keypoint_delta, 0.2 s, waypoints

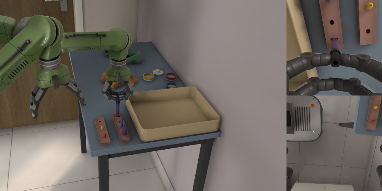R -236 555 819, 2 99 14, 91 -7 40, 126, tips 18 -74 147, 18 74 147, -18 74 147, -18 -74 147. L -69 693 1084, -1 100 0, -99 -1 -12, 6, tips 18 12 130, 18 -11 130, -18 -5 129, -18 5 129. Base. Camera 789, 3 53 85, 100 -5 0

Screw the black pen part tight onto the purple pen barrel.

R500500500500500500500500500 L508500499508500509493500489t500486491i500522485m500519486r500481487 B500500500
